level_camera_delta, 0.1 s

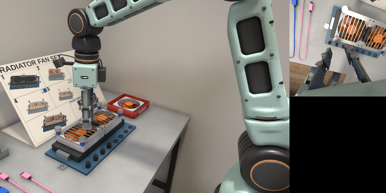R -143 343 551, -1 100 0, -10 0 99, 40. Base. Camera 505, 4 42 91, 100 -9 0

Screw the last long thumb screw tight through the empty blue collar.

R530480508500451499500
